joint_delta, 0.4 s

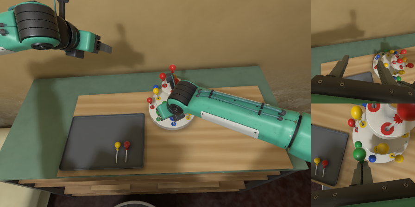R joints 105 33 -109 110 89 -57 34, 576 -56 167, 21 28 -94, 69 -72 -5, 2. L joints 120 46 -96 114 78 -80 68, 617 189 406, 65 -1 -76, -2 -100 0, 70. Torso joints 613. Base. Camera 246 -153 763, 51 22 -83, 31 -95 -7

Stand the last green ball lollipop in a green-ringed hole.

R463655534518535626251498 L501499500498501499499500 B500500500
